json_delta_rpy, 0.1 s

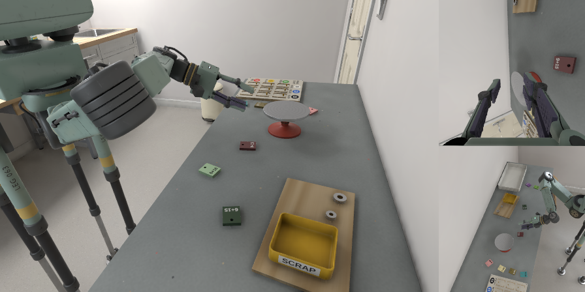R 559 339 165, 81 41 -42, -43 -8 -90, 44. Camera 891 -302 452, -47 71 -53, 85 53 -5

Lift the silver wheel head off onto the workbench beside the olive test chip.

{"arm": {"position": {"x": -14.9, "y": 18.1, "z": -3.5}, "rotation": {"roll": -0.2, "pitch": -2.6, "yaw": 1.3}, "grip": 0.34}}
